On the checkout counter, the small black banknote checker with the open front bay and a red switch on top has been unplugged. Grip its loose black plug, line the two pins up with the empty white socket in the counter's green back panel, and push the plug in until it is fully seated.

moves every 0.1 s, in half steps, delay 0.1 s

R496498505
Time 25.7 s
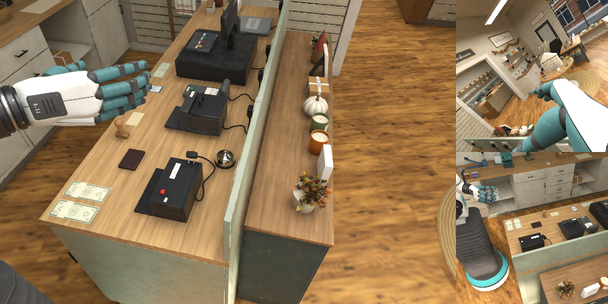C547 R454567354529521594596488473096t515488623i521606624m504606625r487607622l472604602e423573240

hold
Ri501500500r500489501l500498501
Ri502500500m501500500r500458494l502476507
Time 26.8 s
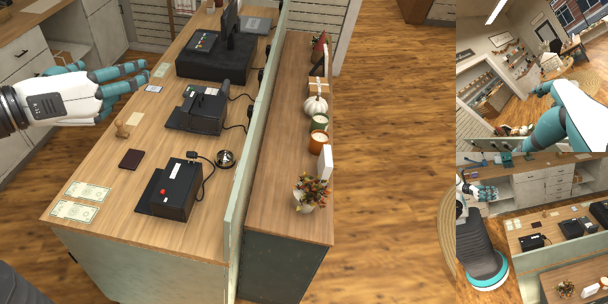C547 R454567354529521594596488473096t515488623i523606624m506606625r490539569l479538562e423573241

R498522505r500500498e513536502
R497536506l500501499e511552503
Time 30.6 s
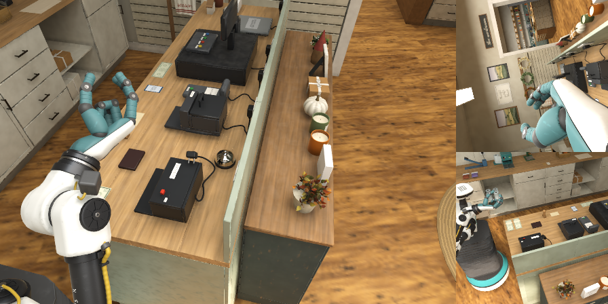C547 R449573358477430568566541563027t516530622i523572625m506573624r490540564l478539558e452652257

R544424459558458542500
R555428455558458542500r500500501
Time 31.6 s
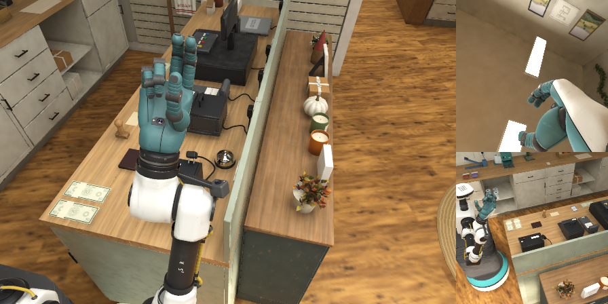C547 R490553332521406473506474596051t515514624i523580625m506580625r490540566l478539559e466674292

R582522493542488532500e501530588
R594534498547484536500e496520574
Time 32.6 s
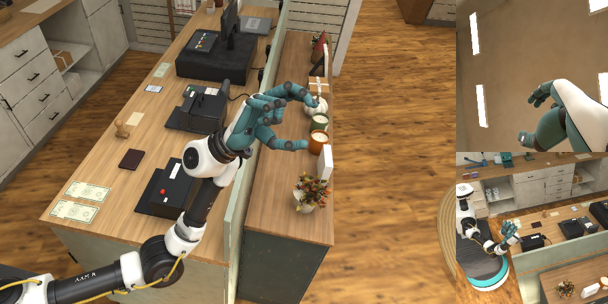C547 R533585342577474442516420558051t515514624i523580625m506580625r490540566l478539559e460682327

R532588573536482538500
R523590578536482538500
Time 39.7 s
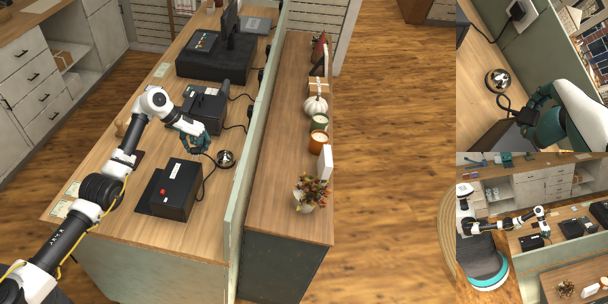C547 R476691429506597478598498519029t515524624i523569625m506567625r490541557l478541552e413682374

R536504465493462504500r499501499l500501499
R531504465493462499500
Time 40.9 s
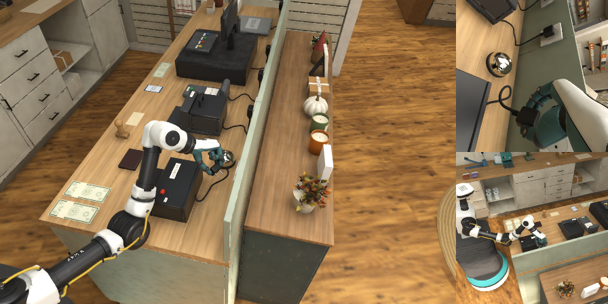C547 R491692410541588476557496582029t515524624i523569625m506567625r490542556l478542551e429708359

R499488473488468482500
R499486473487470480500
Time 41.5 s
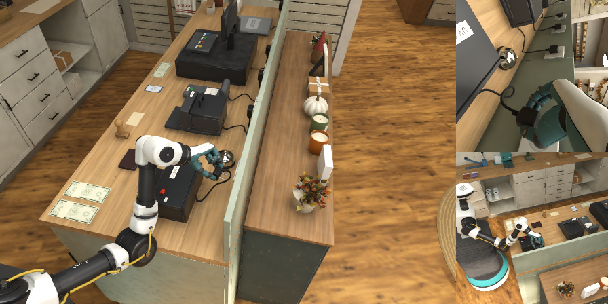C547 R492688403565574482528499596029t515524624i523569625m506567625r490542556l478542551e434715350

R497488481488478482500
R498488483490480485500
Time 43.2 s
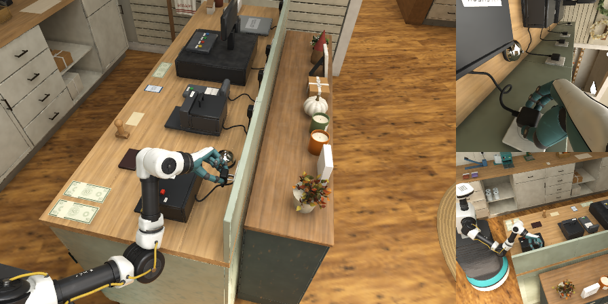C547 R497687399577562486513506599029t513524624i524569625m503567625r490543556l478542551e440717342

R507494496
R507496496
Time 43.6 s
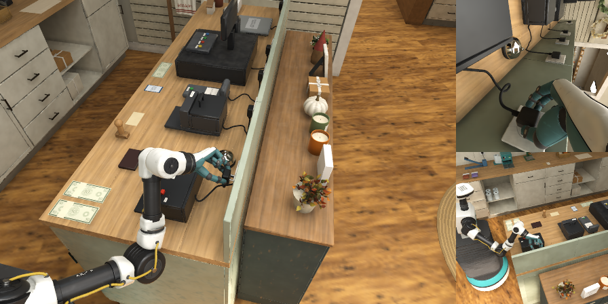C547 R498687398577562485514506599029t513524624i524569625m503567625r490543556l478542551e441717341

R509494495
R509494495
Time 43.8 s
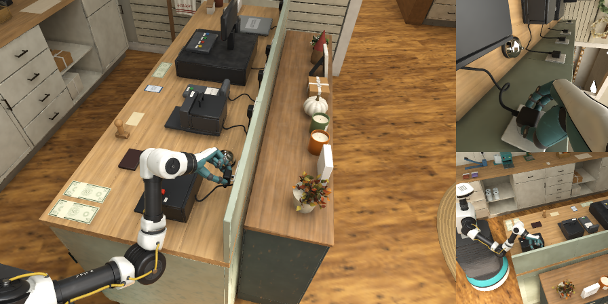C547 R499687398577562486514505599029t514524624i524569625m503567625r490543556l478542551e441716340

R511496494
R512496493
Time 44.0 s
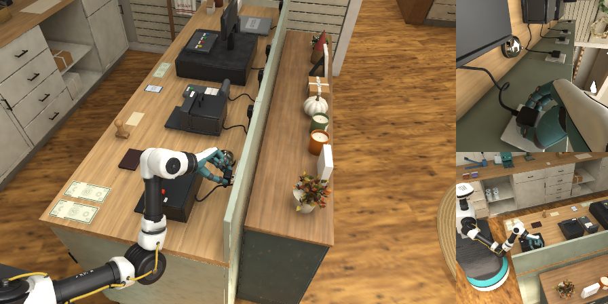C547 R500687398577563486514505599029t515524624i524569625m503567625r490543556l478542551e442716340

R515496494
R517496493i496474490m502476488
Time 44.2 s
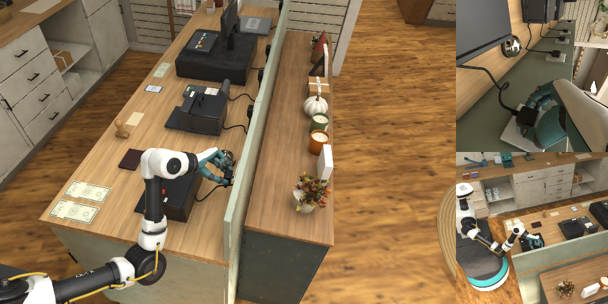C547 R501687398577563485514506599029t515524624i524569625m503567625r490543556l478542551e443716339

R515496494
R515496494
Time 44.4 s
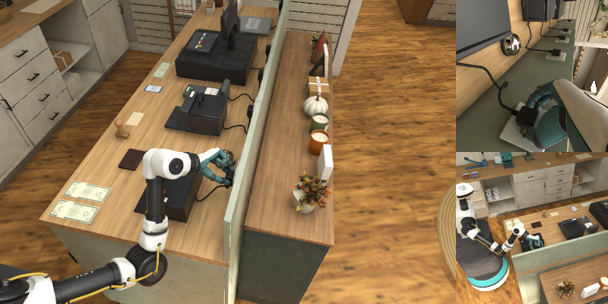C547 R501686398577563486514505599029t515524624i524569625m506567625r490543556l478542551e443715339

R519498492
R520498491
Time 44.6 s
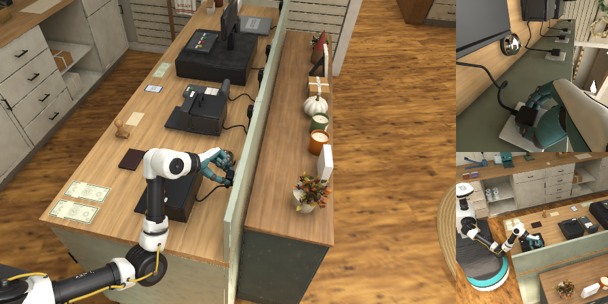C547 R502686398577563486514505599029t517523624i524568625m508567625r490543556l478542551e444715339

R525500491t504547477i496475491m497477489
R527500490
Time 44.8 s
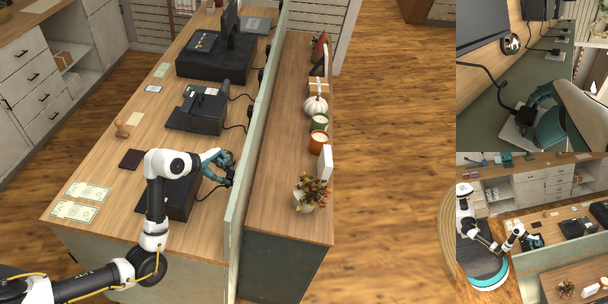C547 R502686398577563486514506599029t518523624i524569625m507567625r490543556l478542551e444715338

R530500489
R535498488
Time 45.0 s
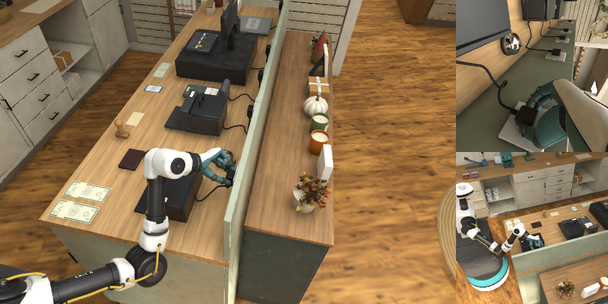C547 R502686398577563486514506599029t518524624i523569625m504567625r490543556l478542551e444715338

R535498488
R536498487
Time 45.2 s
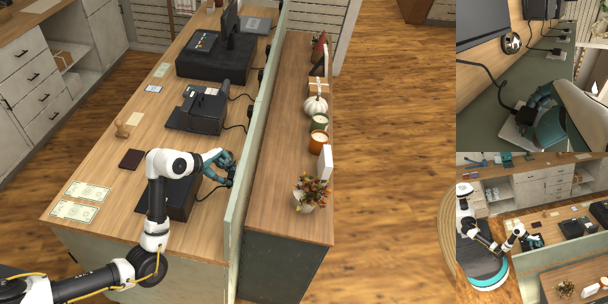C547 R503686397576563486513507599029t518523624i523569625m504566625r490543556l478542551e445714337

R505500497500500500500
R504500495502502499500
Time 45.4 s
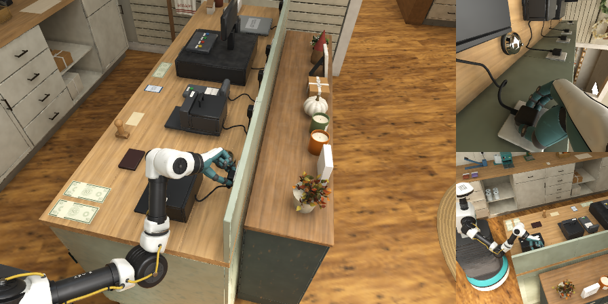C547 R503686397576563486513507599029t518524624i523569625m504566625r490543556l478542551e445714337

hold
R508498494501502497500
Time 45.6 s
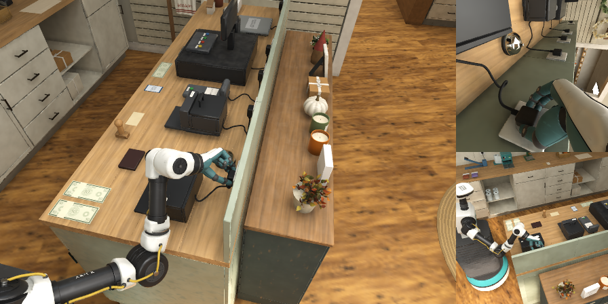C547 R503687397576563486513506599029t517524624i523569625m504567625r490543556l478542551e444714338

R509498495
hold
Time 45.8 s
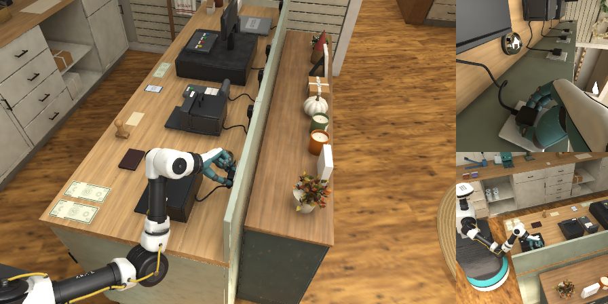C547 R503687397576563486513507599029t517524624i523569625m504567625r490543556l478542551e444714338

hold
R500498496503502496500
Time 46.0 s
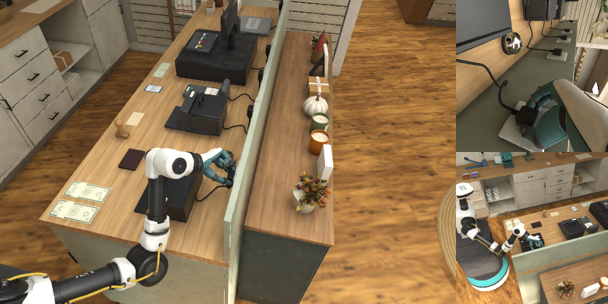C547 R503687397576563485513507599029t517524624i523569625m504567625r490543556l478542551e444714338

R490498498
R486498499
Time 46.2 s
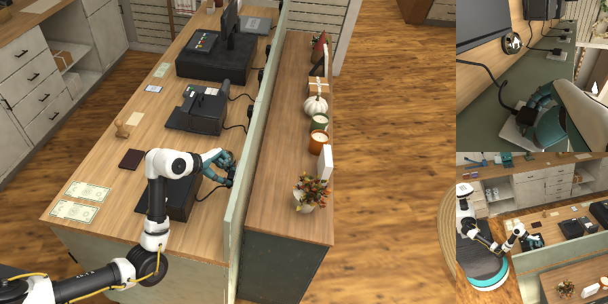C547 R503687397577562485514506599029t516524624i522569625m503567625r490543556l478542551e444715339

R488496499
hold
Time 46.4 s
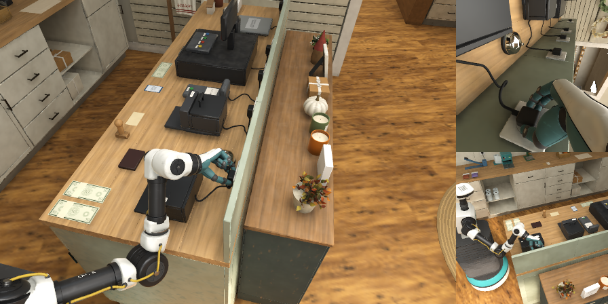C547 R502687397577562485514506599029t515524624i522569625m503567626r490543556l478542551e443715339

R490494498
R488494499
R495494498
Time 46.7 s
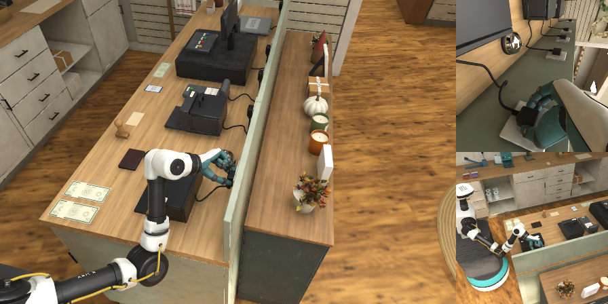C547 R502687397577562485514506599029t515524624i522569625m503567626r490543556l478542551e443716339

R496494497
hold
Rt507546477i498473490m502476487
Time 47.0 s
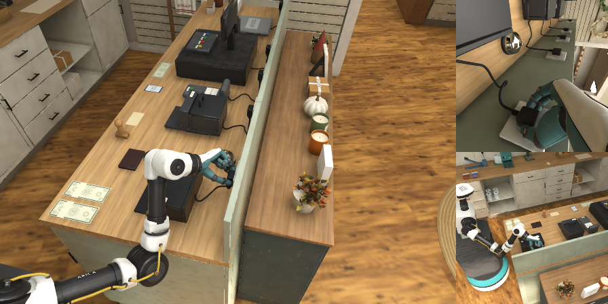C547 R502687397577562485514506599029t515524624i522569625m503567626r490543556l478542551e443715339

R497496499
hold
hold
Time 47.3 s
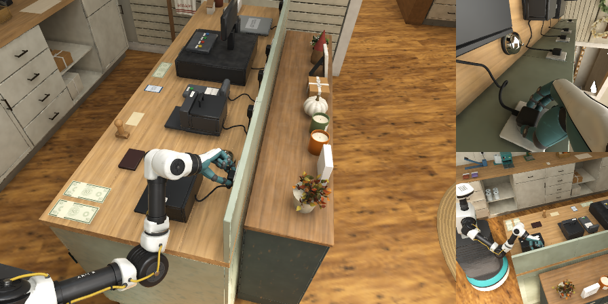C547 R502687397577562485514506599029t515524624i521569625m501567625r490543556l478542551e443715339

hold
Rt507543481i499476492m504477489
Rt503521494i500489497m502490496
Rt500499500i500501500m499500500
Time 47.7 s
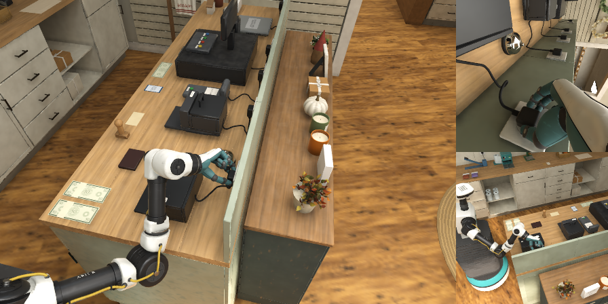C547 R502687397577562485514506599030t515523624i521569625m502567625r490543556l478542551e443715339

Rt500498500i500503500m499502500
Rt500496500i499504500m499504500
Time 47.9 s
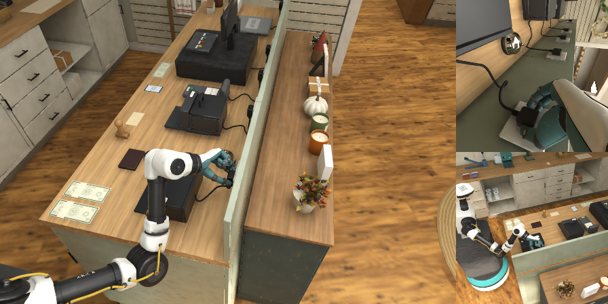C547 R502687397577562485514506599034t515521624i521571625m501568625r490543556l478542551e443715339

Rt500488500i500513500m500513500r500498502l500499501
Rt500488500i501512500m502516500r500499504l501498505
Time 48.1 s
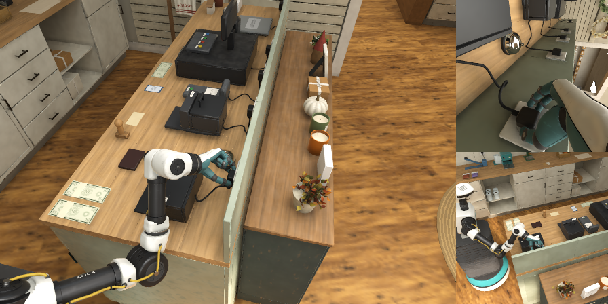C547 R502687397577562486514506599042t515517624i521576625m500573625r490542556l478541551e443715339

Rt500493500i502506500m506516499r500497505l500499504
Rt500499500i502500500m505504500r500499506l500499503
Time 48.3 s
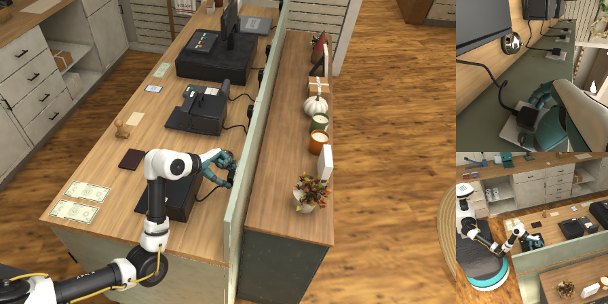C547 R503687397577562485514506599059t515510624i522583625m503585625r490541560l478540555e443715339

R496496497t500502500m503497500l500500502
Rr500501503
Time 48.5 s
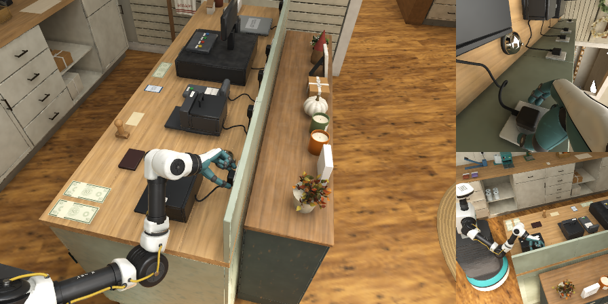C547 R502687397577562485514506599057t515511624i523582625m506584625r490540563l478540556e443715339

R491490500r500500502l501500502
R483480502r500500502
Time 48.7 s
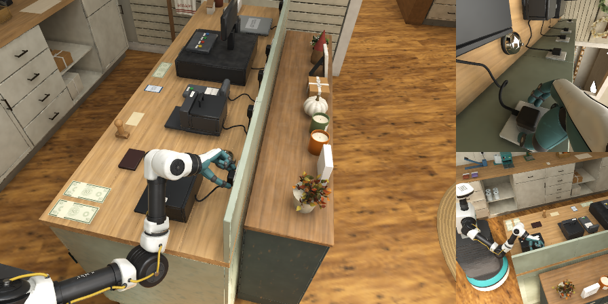C547 R502687397577562485514506599055t515512624i523582625m506582625r490540564l478540557e443715339

R473466505l500500502
R467454506l500500502
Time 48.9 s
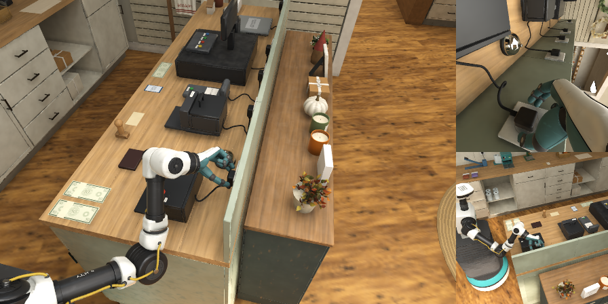C547 R500684398577562486514506599055t515512624i523582625m506582625r490540566l478540558e442714342

R461436507
R453422509
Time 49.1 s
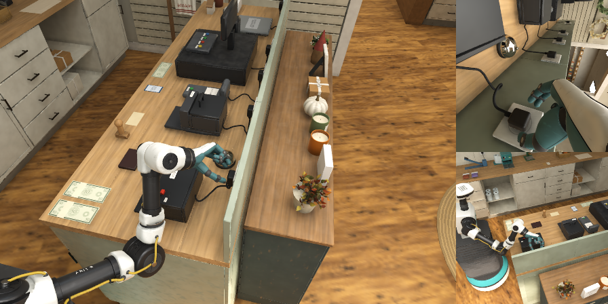C547 R497679399577562486514506599055t515512624i523582625m506582625r490540566l478540559e439712348

R447408510
R442404510
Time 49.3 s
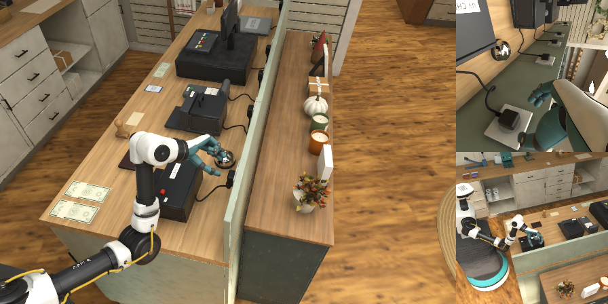C547 R493672399577562486514506599055t515512624i523582625m506582625r490540566l478540559e437709351

R456424507
R476460501
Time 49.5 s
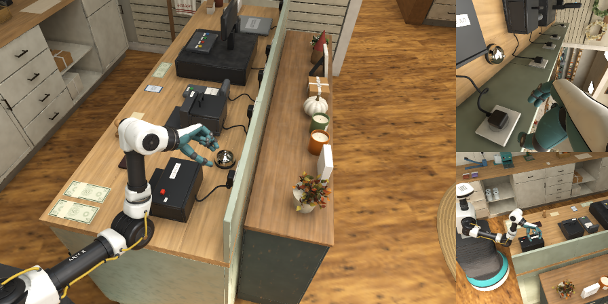C547 R487662401577562486514505599055t515512624i523582625m506582625r490540566l478540559e429699362

R495490498
hold
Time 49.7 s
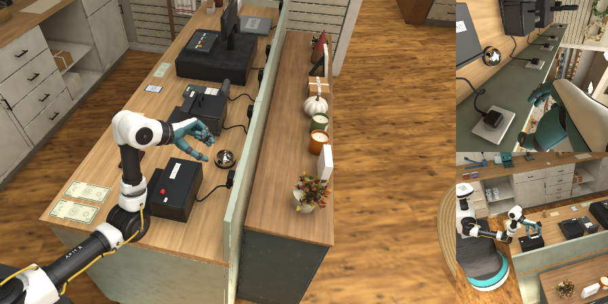C547 R486661401577562485514506599055t515512624i523582625m506582625r490540566l478540559e429698363

hold
hold
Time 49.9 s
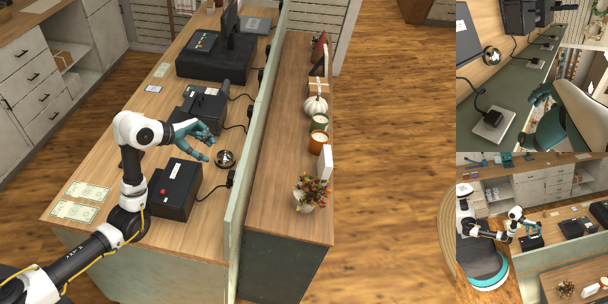C547 R486661401577562485514506599055t515512624i523582625m506582625r490540566l478540559e429698363

hold
R496496500
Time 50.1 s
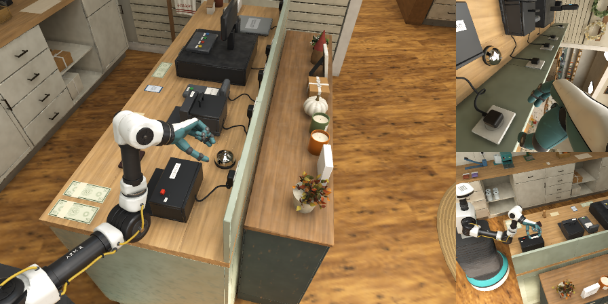C547 R486661401577562485514506599055t515512624i523582625m506582625r490540566l478540559e429698363

hold
hold
R496496500
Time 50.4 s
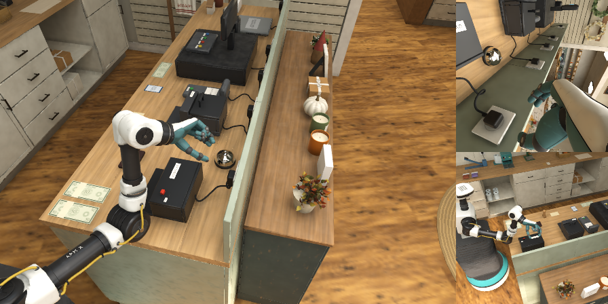C547 R486661401577562485514506599055t515512624i523582625m506582625r490540566l478540559e429698363

hold
R497496499
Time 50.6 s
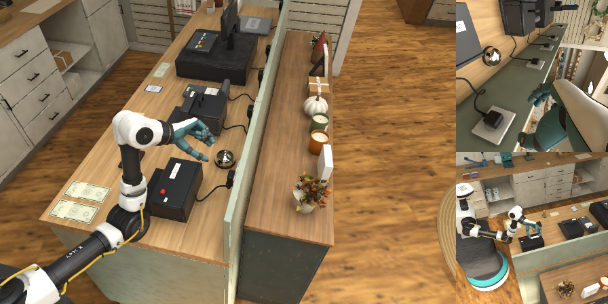C547 R486661401577562485514506599055t515512624i523582625m506582625r490540566l478540559e428698363

hold
hold
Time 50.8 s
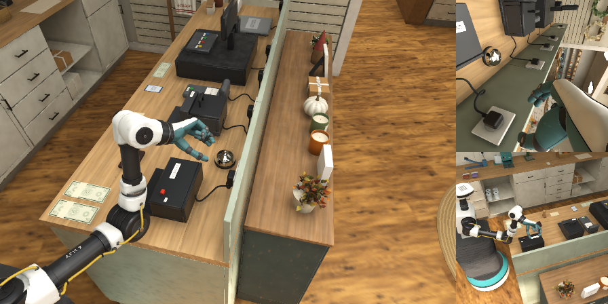C547 R486661401577562485514506599055t515512624i523582625m506582625r490540566l478540559e429698363

hold
hold
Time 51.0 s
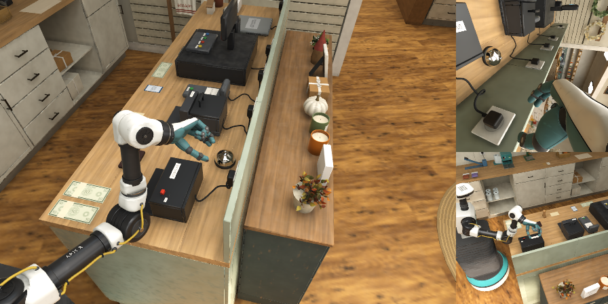C547 R486661401577562485514506599055t515512624i523582625m506582625r490540566l478540559e429698363

hold
hold
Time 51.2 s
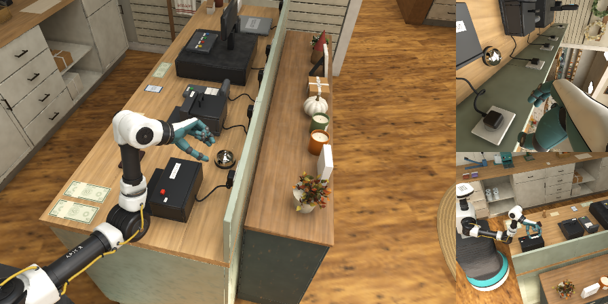C547 R486661401577562485514506599055t515512624i523582625m506582625r490540566l478540559e429698363

hold
hold
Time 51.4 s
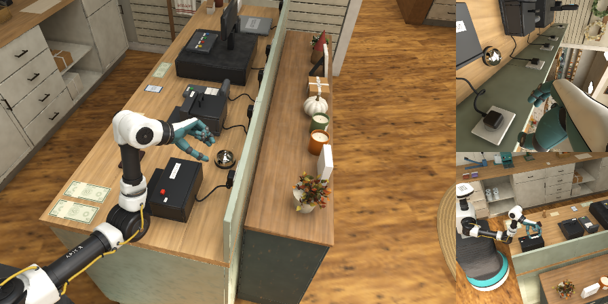C547 R486661401577562485514506599055t515512624i523582625m506582625r490540566l478540559e429698363

hold
hold
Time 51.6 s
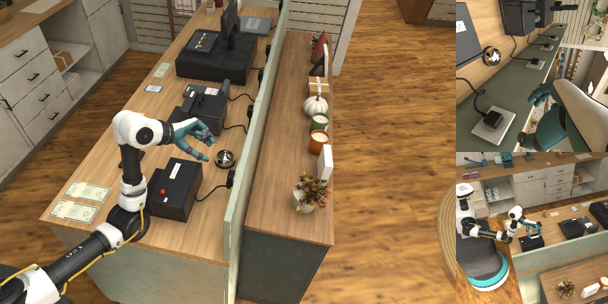C547 R486661401577562485514506599055t515512624i523582625m506582625r490540566l478540559e429698363

done
